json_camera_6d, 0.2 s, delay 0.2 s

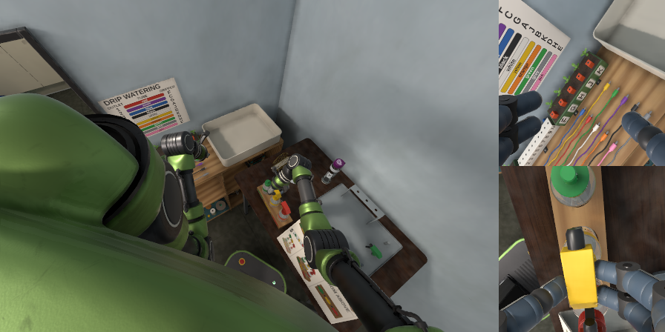R 143 133 943, 0 51 86, 91 -35 21, 17, tips 0 -17 144, 12 16 146, -12 17 146. L -236 -92 793, -32 -29 90, 72 55 43, 66, tips 0 42 145, 12 -41 147, -12 -41 146. Base. Camera 1069, 0 -52 -86
{"right": {"position": [0.143, 0.133, 0.943], "rotation": [-0.408, -0.783, 0.469, 0.913, -0.350, 0.210], "gripper": 0.017, "thumb": [0.000, -0.017, 0.144], "index": [0.012, 0.016, 0.146], "middle": [-0.012, 0.017, 0.146]}, "left": {"position": [-0.236, -0.092, 0.793], "rotation": [0.617, -0.786, -0.036, 0.720, 0.546, 0.428], "gripper": 0.066, "thumb": [0.000, 0.042, 0.145], "index": [0.012, -0.041, 0.147], "middle": [-0.012, -0.041, 0.146]}, "base": [0.000, 0.000, 0.000]}

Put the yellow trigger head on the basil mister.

{"right": {"position": [0.143, 0.143, 0.959], "rotation": [-0.408, -0.783, 0.469, 0.913, -0.349, 0.211], "gripper": 0.002, "thumb": [0.000, 0.005, 0.134], "index": [0.012, -0.004, 0.137], "middle": [-0.012, -0.005, 0.136]}, "left": {"position": [-0.236, -0.092, 0.793], "rotation": [0.617, -0.786, -0.036, 0.720, 0.546, 0.428], "gripper": 0.067, "thumb": [0.000, 0.043, 0.145], "index": [0.012, -0.040, 0.147], "middle": [-0.012, -0.041, 0.147]}, "base": [0.000, 0.000, 0.000]}
